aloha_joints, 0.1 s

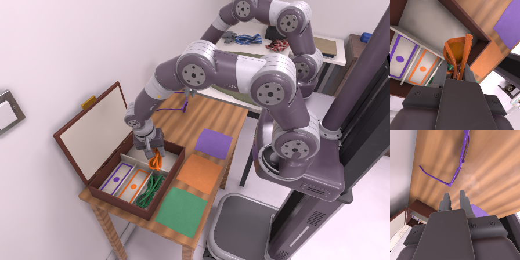R joints 12 32 43 72 31 31 8, 503 -220 121, 13 24 -96, -71 -66 -26, 24. L joints 5 35 41 69 16 43 -82, 470 180 121, -12 -20 -97, -89 -42 20, 38. Torso joints 745. Base. Camera 160 667 813, 23 -67 -70, -93 -37 5
[0.084, 0.613, 0.721, 1.205, 0.285, 0.759, -1.425, 0.40, 0.204, 0.566, 0.756, 1.260, 0.536, 0.542, 0.147, 0.26, 0.745, 0.000, 0.000, 0.000]

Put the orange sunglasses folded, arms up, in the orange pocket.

[0.106, 0.640, 0.704, 1.168, 0.182, 0.741, -1.497, 0.38, 0.198, 0.654, 0.670, 1.234, 0.359, 0.538, 0.404, 0.29, 0.745, 0.000, 0.000, 0.000]
